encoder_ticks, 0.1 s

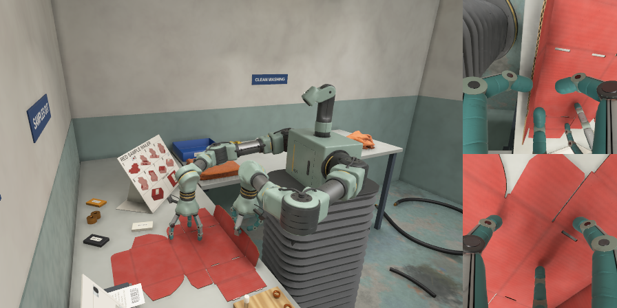R joints 82 10 -84 68 -136 108 11, 588 -27 31, 4 1 -100, -98 -21 -4, 108, tips 0 -66 151, 52 30 152, -52 30 152. L joints 91 35 -91 128 -126 101 110, 401 102 90, 9 -10 -99, 66 75 -1, 42, tips 0 31 132, 25 -5 131, -26 -16 133. Torso joints 296. Base. Camera 719 945 701, -29 -90 -33, -95 30 2
2977,2159,1089,2825,505,3278,2175,108,0,-66,151,52,30,152,-52,30,152,3089,2452,1018,3500,613,3202,3294,42,0,31,132,25,-5,131,-26,-16,133,296,0,0,2048

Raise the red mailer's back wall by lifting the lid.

2979,2131,1101,2776,496,3226,2144,130,0,-72,148,60,35,149,-61,35,149,3087,2561,1036,3463,638,3175,3264,45,0,31,133,27,-15,133,-26,-15,133,296,0,0,2048
